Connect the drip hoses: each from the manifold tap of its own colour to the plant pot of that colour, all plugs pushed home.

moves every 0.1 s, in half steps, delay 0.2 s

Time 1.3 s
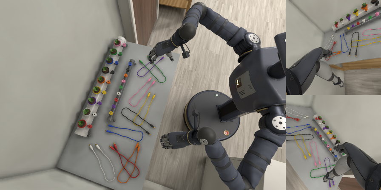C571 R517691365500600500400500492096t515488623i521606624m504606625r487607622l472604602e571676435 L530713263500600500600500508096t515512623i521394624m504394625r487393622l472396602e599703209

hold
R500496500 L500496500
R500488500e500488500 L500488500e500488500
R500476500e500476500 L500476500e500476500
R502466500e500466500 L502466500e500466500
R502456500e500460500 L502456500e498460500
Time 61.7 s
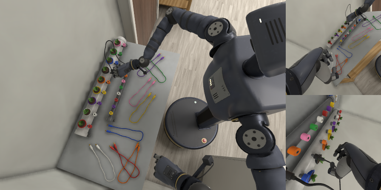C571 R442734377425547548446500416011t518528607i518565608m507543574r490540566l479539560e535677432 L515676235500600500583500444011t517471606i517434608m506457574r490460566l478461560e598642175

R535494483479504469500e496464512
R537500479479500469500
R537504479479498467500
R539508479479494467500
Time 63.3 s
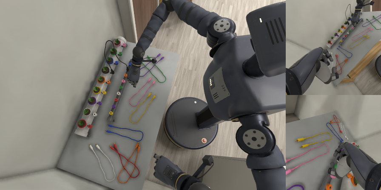C571 R477744357484599502490500401011t518528607i518565608m507543574r490540566l479539560e529659434 L515676235500600500583500444011t517471606i517434608m506457574r490460566l478461560e598642175

R529514481500462488500
R527516483502462490500
R527518483502462492500
R525518485502464492500
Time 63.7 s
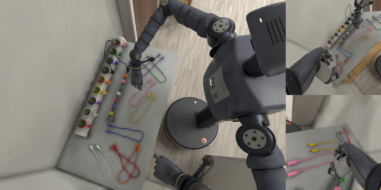C571 R483747352493600499518500402011t518528607i518565608m507543574r490540566l479539560e525664430 L515676235500600500583500444011t517471606i517434608m506457574r490460566l478461560e598642175

R523516485502464494500e473510471
R523516485502462494500
R522516487502462496500
R520518489502462498500
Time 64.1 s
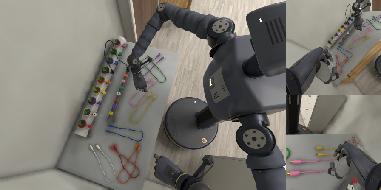C571 R489750349498600499544500410011t518528607i518565608m507543574r490540566l479539560e520667424 L515676235500600500583500444011t517471606i517434608m506457574r490460566l478461560e598642175

R518520489502462498500t499496500i499504500
R518520489502462498500
R516522489502462498500
R514524491502468500500
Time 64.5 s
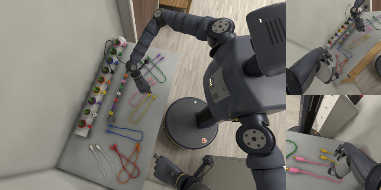C571 R493755347500600499568500426015t517525607i517568608m507543574r490540566l479539560e516670417 L515676235500600500583500444011t517471606i517434608m506457574r490460566l478461560e598642175

R514526491500478500500e487510474
R510526496500488500500
R506524498
R504516500
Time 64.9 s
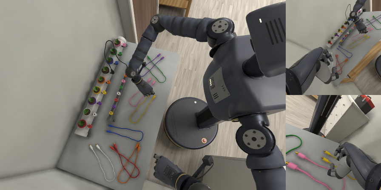C571 R496760345500600500580500440017t517524607i517569608m507543574r490540566l479539560e513673412 L515676235500600500583500444011t517471606i517434608m506457574r490460566l478461560e598642175

R500506500
hold
R500500500
hold
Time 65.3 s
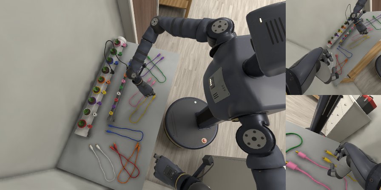C571 R496762345500600500580500440017t517524607i517569608m507543574r490540566l479539560e513674411 L515676235500600500583500444011t517471606i517434608m506457574r490460566l478461560e598642175

hold
R500524492500502500500t500502499i500498499
R499546484500504500500t501508497i501492497m500500498r500500498l500500498
R502554488500504500500t500502499i500498499m500501500r500499500l500500499
R500548496t501508498i501493498m500500498r500500498l500500499
R500538500t500499502i500501502m500500501r500500501l500500501
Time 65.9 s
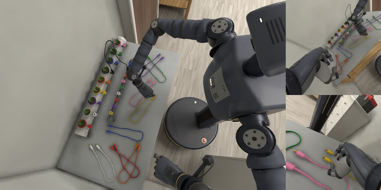C571 R496768343500600500579500438010t517529605i518565606m507543573r490540565l479539559e513679407 L515676235500600500583500444011t517471606i517434608m506457574r490460566l478461560e598642175

R500528500t500502499i500495499m500500499r500501500l501500500e497512486
R500518500t500497502i499503502m500500501r500500501l500500501
R500512500t500498501
R500508500
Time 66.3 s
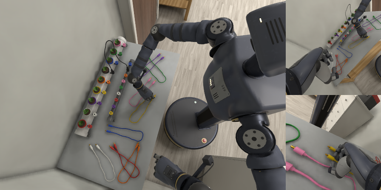C571 R496776343500600500578500438007t517531605i518562606m507543573r490540565l479539559e513682404 L515676235500600500583500444011t517471606i517434608m506457574r490460566l478461560e598642175

Ri500501500
Rt500498501
Rt500503501i501496500
Rt500504500i501495500
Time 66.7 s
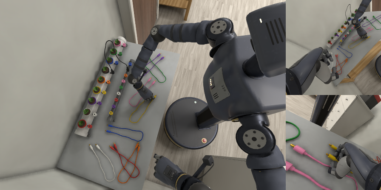C571 R496777342500600500578500438010t518529606i517565608m507543574r490540566l478539560e513683404 L515676235500600500583500444011t517471606i517434608m506457574r490460566l478461560e598642175

Ri500495500
Rt500503500i500495500
R502502500i500495500
Rt500503500i501495500
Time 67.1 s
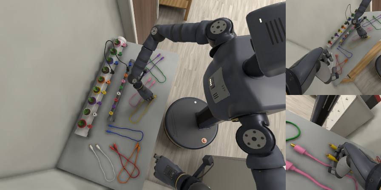C571 R496777343500600500578500438005t518531606i518560608m507543574r490540566l478539560e513683404 L515676235500600500583500444011t517471606i517434608m506457574r490460566l478461560e598642175

Rt500499500i500499500
Rt501508497i502492496m500500499r500500499l501500499
Rt502515492i503486491m500500497r500500497l501500497
Rt502520489i504482488
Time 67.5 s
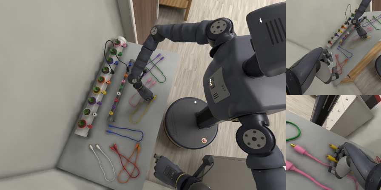C571 R496777343500600500578500438004t518532606i518557608m507543574r490540566l478539560e513683404 L515676235500600500583500444011t517471606i517434608m506457574r490460566l478461560e598642175

Rt502520489m500500497r500500497l501500497
Rm500500497r500500497l501500498
Rm500500497l501500498
Ri504482488m500500497r500500497l500500498
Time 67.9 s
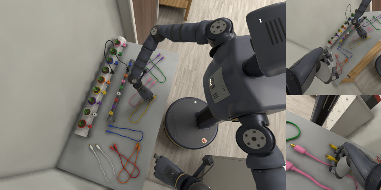C571 R496777343500600500578500438000t518535605i519556608m507543570r490540562l479539556e513683404 L515676235500600500583500444011t517471606i517434608m506457574r490460566l478461560e598642175

hold
R500500500m500500497r500501497l500500498
R500490500
R500478498500502500500m500500497l500501498
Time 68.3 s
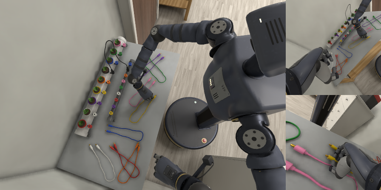C571 R496777343500600500578500438000t518535605i519556608m507543567r491540559l479539554e513683404 L515676235500600500583500444011t517471606i517434608m506457574r490460566l478461560e598642175

R494466496500510500500m500501498r499501498
R492458492500518500500
R488454488498526502500
R483454485496532502500m500501499r500502499l500501499e505472528
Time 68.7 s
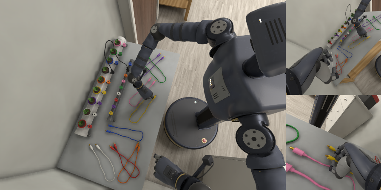C571 R495772342500600500575500434000t517535605i519556608m507544564r490541557l479540552e514679408 L515676235500600500583500444011t517471606i517434608m506457574r490460566l478461560e598642175

R477454481496536504500
R475456477496536506500
R473458473494536508500
R471460473492536512500
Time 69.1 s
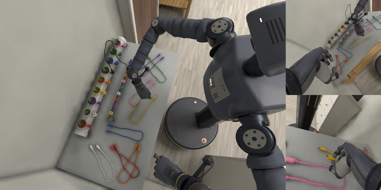C571 R491762338497600498557500418001t517535605i519556608m507545563r490543556l478541551e515674413 L515676235500600500583500444011t517471606i517434608m506457574r490460566l478461560e598642175

R469462469493534516500
R469464469493532518500
R467466467493530520500e490470502
R465466467495528522500
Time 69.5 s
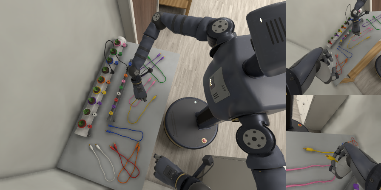C571 R484754332487599495535500406001t517535605i519556608m507545563r490543556l478541551e515670416 L515676235500600500583500444011t517471606i517434608m506457574r490460566l478461560e598642175

R465468465495524526500
R469470465495522526500
R471472467495520528500
R467474467495520532500
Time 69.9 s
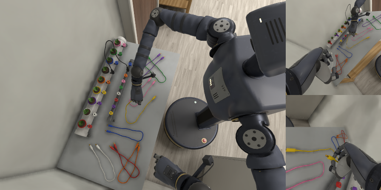C571 R476747325469595496516501401001t517535605i519556608m507545563r490543556l478541551e512663415 L515676235500600500583500444011t517471606i517434608m506457574r490460566l478461560e598642175

R463476469497518534500
R461478471499518534500
R461480473501516536500
R463484473501512538500
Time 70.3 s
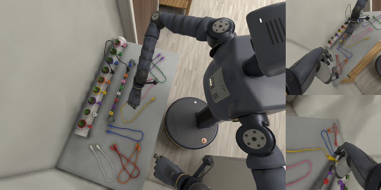C571 R468741318448585499502500400001t517535605i519556608m507545563r490543556l478541551e515674413 L515676235500600500583500444011t517471606i517434608m506457574r490460566l478461560e598642175

R463488475501510538500
R463490477501508538500
R463496479503508538500
R463500481503506538500
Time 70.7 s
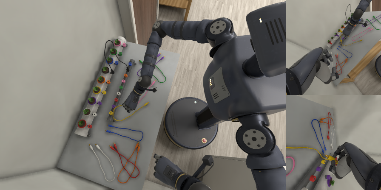C571 R460737313428569505493500400001t517535605i519556608m507545563r490543556l478541551e518686408 L515676235500600500583500444011t517471606i517434608m506457574r490460566l478461560e598642175

R465504481504504540500
R467508483504504540500
R469514485505504538500e525548463
R472520489505502538500e525546463
